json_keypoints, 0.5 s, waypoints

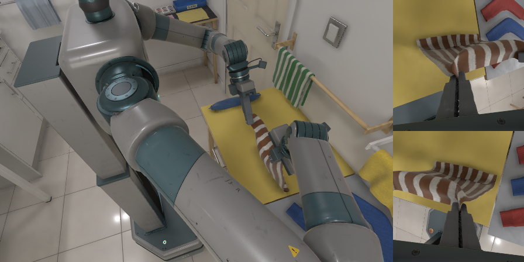R 436 -276 1001, 10 36 -93, 3 -93 -36, 2. L 437 -93 1001, 8 -44 -89, -7 -90 44, 3. Base. Camera 132 -585 1641, 12 63 -77, 95 -30 -9
{"right": {"points": [424.7, -319.0, 1112.3, 435.8, -265.4, 1004.9, 436.5, -285.9, 997.0]}, "left": {"points": [427.3, -39.6, 1107.7, 436.1, -103.0, 1005.6, 437.6, -82.7, 995.6]}, "base": [0.0, 0.0, 0.000]}

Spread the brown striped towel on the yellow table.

{"right": {"points": [484.8, -320.2, 1202.6, 503.7, -267.1, 1096.0, 504.8, -287.3, 1088.4]}, "left": {"points": [487.3, -39.2, 1196.8, 503.9, -103.6, 1096.3, 505.8, -84.5, 1086.7]}}
